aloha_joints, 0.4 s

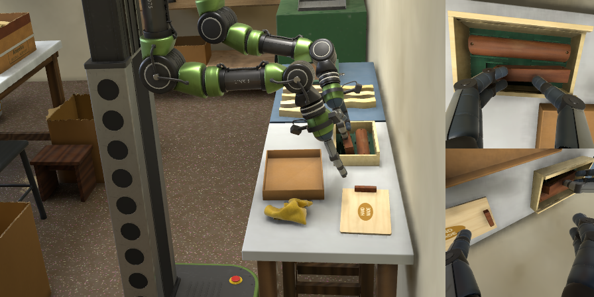R joints 4 -7 101 -10 -70 -79, 517 -197 125, 44 48 -76, -5 86 51, 126, tips 0 -86 139, 12 85 140, -12 85 140. L joints -15 5 79 40 -63 87, 531 41 63, 28 -1 -96, -1 -100 1, 39, tips 0 29 146, 12 -27 147, -12 -27 147. Torso joints 804. Base. Camera 477 -1714 826, -16 89 -42, 99 14 -7
[-0.269, 0.080, 1.373, 0.697, -1.102, 1.511, 0.31, 0.000, 0.029, 0.146, 0.012, -0.027, 0.147, -0.012, -0.027, 0.147, 0.068, -0.130, 1.756, -0.168, -1.230, -1.383, 1.00, 0.000, -0.086, 0.139, 0.012, 0.085, 0.140, -0.012, 0.085, 0.140, 0.804, 0.000, 0.000, 0.000]

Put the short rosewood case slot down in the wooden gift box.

[-0.265, 0.105, 1.350, 0.698, -1.129, 1.542, 0.52, 0.000, 0.045, 0.146, 0.012, -0.045, 0.147, -0.012, -0.044, 0.147, 0.069, -0.128, 1.755, -0.167, -1.233, -1.384, 1.00, 0.000, -0.087, 0.139, 0.012, 0.086, 0.140, -0.012, 0.086, 0.140, 0.804, 0.000, 0.000, 0.000]
